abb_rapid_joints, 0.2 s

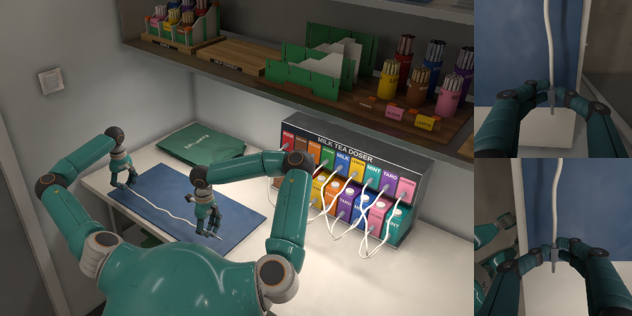R joints 144 40 -93 112 112 -76 118, 383 22 68, 5 -6 -100, 93 -37 6, 8, tips 0 -12 144, 12 12 145, -12 15 146. L joints 102 83 -64 80 95 -92 -11, 582 412 55, 7 0 -100, -84 54 -5, 8, tips 0 12 143, 12 -12 145, -12 -15 145. Torso joints 368. Base. Camera -630 -281 1060, 82 17 -55, 20 -98 0
T_ROB_R: MoveAbsJ [143.9,40.3,-93.2,112.0,111.9,-76.1,118.5], vmax, fine, tool0;
T_ROB_R: g_MoveTo 8.1;
T_ROB_R: Set_thumb [0.0,-11.8,143.7];
T_ROB_R: Set_index [11.5,12.4,145.0];
T_ROB_R: Set_middle [-11.5,14.6,145.9];
T_ROB_L: MoveAbsJ [101.9,83.4,-64.0,80.0,94.9,-92.0,-11.3], vmax, fine, tool0;
T_ROB_L: g_MoveTo 8.2;
T_ROB_L: Set_thumb [0.0,11.9,143.0];
T_ROB_L: Set_index [11.5,-12.2,144.5];
T_ROB_L: Set_middle [-11.5,-14.7,145.4];
Set_torso [368.4];
Set_base [0.0,0.0,0.0];

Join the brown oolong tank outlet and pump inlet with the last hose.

T_ROB_R: MoveAbsJ [146.8,45.5,-91.1,112.6,111.9,-79.0,110.0], vmax, fine, tool0;
T_ROB_R: g_MoveTo 0.0;
T_ROB_R: Set_thumb [0.0,1.0,138.1];
T_ROB_R: Set_index [11.5,1.5,141.7];
T_ROB_R: Set_middle [-11.5,2.4,141.3];
T_ROB_L: MoveAbsJ [105.7,80.8,-62.7,74.5,96.1,-95.3,-17.1], vmax, fine, tool0;
T_ROB_L: g_MoveTo 0.0;
T_ROB_L: Set_thumb [0.0,0.7,137.7];
T_ROB_L: Set_index [11.5,-3.4,141.2];
T_ROB_L: Set_middle [-11.5,-4.4,141.1];
